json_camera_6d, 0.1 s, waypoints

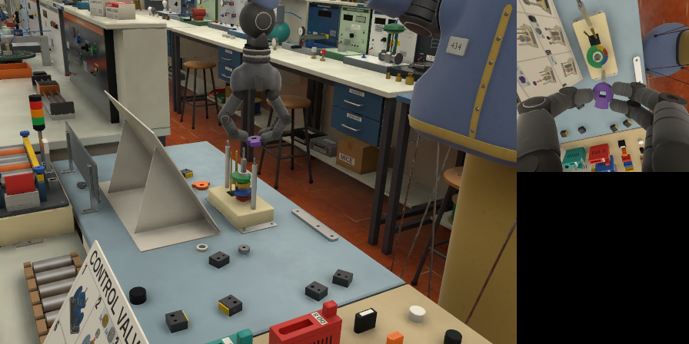R -9 -74 1144, -3 93 36, 99 -3 16, 25, tips 0 -26 159, 15 22 160, -15 22 160. Base. Camera 567, 3 -93 -37
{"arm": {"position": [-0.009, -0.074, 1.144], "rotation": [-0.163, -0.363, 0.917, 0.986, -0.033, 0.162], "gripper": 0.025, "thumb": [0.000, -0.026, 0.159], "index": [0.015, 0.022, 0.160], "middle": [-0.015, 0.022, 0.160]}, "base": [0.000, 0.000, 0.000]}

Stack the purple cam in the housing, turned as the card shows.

{"arm": {"position": [-0.030, -0.083, 1.184], "rotation": [-0.442, -0.346, 0.827, 0.897, -0.141, 0.420], "gripper": 0.010, "thumb": [0.000, -0.017, 0.155], "index": [0.015, 0.016, 0.158], "middle": [-0.015, 0.015, 0.158]}, "base": [0.000, 0.000, -0.001]}
